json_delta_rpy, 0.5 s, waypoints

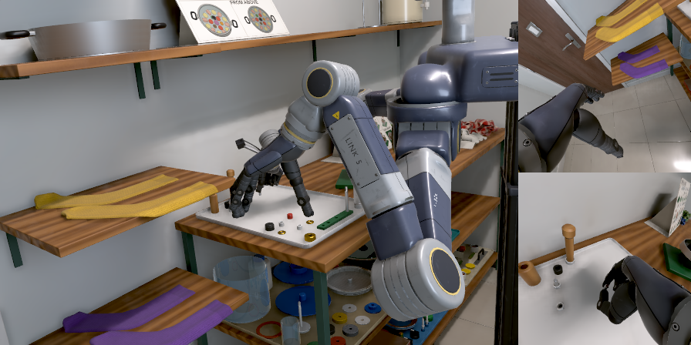R 634 -330 70, 34 4 -94, 14 -99 1, 0, tips 17 36 106, 19 54 108, 6 45 65, -10 42 58, -22 41 52. L 322 351 282, 0 0 -100, -100 0 0, 96, tips 15 12 123, 21 -106 124, 4 -106 125, -13 -107 122, -28 -104 102. Base. Camera 42 1071 567, 37 -89 -27, -93 -36 -9

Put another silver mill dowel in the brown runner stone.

{"right": {"position": {"x": -135.9, "y": -122.2, "z": 50.2}, "rotation": {"roll": -1.0, "pitch": 0.2, "yaw": -20.4}, "thumb": {"thumb_x": 0.2, "thumb_y": 3.6, "thumb_z": -1.3}, "index": {"index_x": 1.2, "index_y": -3.5, "index_z": -2.5}, "middle": {"middle_x": 0.0, "middle_y": -0.2, "middle_z": 0.2}, "ring": {"ring_x": -0.2, "ring_y": -0.6, "ring_z": 0.5}, "little": {"little_x": 0.3, "little_y": 0.0, "little_z": -0.1}}, "left": {"position": {"x": 0.1, "y": -0.1, "z": 0.4}, "rotation": {"roll": 0.0, "pitch": -0.1, "yaw": 0.0}}}
